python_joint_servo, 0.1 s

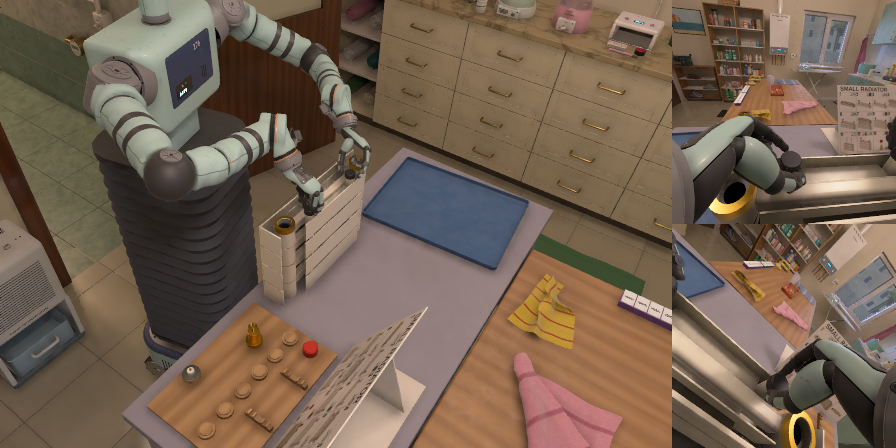R joints 75 55 -80 120 80 -106 137, 454 -151 1099, 0 1 -100, 95 -32 0, 12, tips 14 23 104, 13 57 105, 5 38 53. L joints 43 40 -48 107 53 -52 98, 495 16 1099, 0 -74 -67, -100 0 0, 21, tips 13 -15 104, 13 -63 105, 5 -36 62. Torso joints 407. Base. Camera 821 -1034 1968, -23 68 -69, 93 36 4
right.servo_j([1.315, 0.953, -1.392, 2.096, 1.388, -1.843, 2.397])
right.gripper.move(0.012)
right.move_thumb(0.014, 0.023, 0.104)
right.move_index(0.013, 0.057, 0.105)
right.move_middle(0.005, 0.038, 0.053)
left.servo_j([0.749, 0.701, -0.839, 1.860, 0.932, -0.915, 1.714])
left.gripper.move(0.021)
left.move_thumb(0.013, -0.015, 0.104)
left.move_index(0.013, -0.063, 0.105)
left.move_middle(0.005, -0.036, 0.062)
torso.move(0.407)
base.move(0.000, 0.000, 0.000)

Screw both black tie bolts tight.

right.servo_j([1.332, 0.935, -1.408, 2.092, 1.417, -1.891, 2.460])
right.gripper.move(0.000)
right.move_thumb(0.013, 0.029, 0.103)
right.move_index(0.014, 0.045, 0.102)
left.servo_j([0.747, 0.701, -0.838, 1.864, 0.929, -0.916, 1.716])
left.move_index(0.013, -0.062, 0.105)
base.move(0.000, 0.000, 0.001)
